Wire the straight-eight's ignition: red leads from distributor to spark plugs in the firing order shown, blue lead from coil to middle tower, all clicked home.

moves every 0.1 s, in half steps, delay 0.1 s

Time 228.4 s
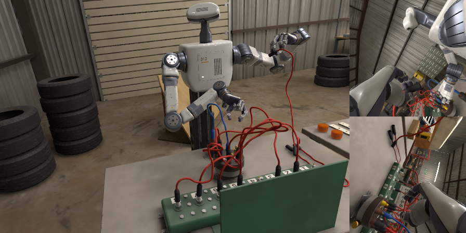C522 R562616515467542416593500463032t515524625i523571626m507570625r490540566l479539560e484625539 L625547563446562443568572514012t513467624i524440625m506439625r490457555l478458551e665582655

hold
hold
hold
hold
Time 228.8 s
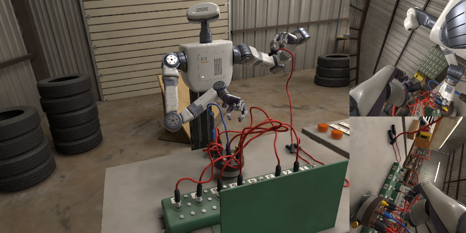C522 R562616515467542416593500463032t515524625i523571626m507570625r490540566l479539560e484625539 L625547563445562444568572514012t513467624i524440625m506439625r490457555l478458551e665582655

hold
hold
hold
L496484499
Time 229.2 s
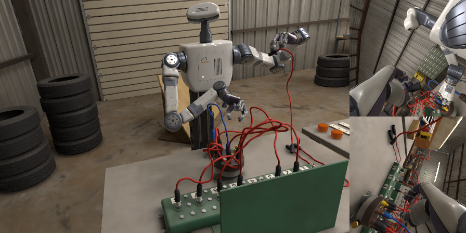C522 R562616515467542416593500463032t515524625i523571626m507570625r490540566l479539560e484625539 L625547563445562443568572514012t513467624i524440625m506439625r490457555l478458551e665582655

L490464496
L483436495
L477416493
L468406491i497513495
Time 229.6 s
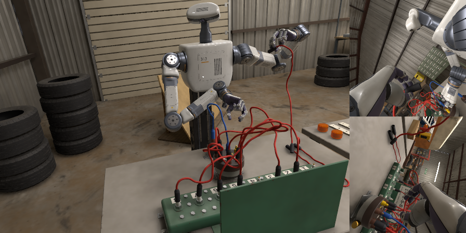C522 R562616515467542416593500463032t515524625i523571626m507570625r490540566l479539560e484625539 L623541563446562444568572514012t513467624i524440625m506439625r490457555l478458551e667580653

L462408488
L453426480
L444446472
L437470463
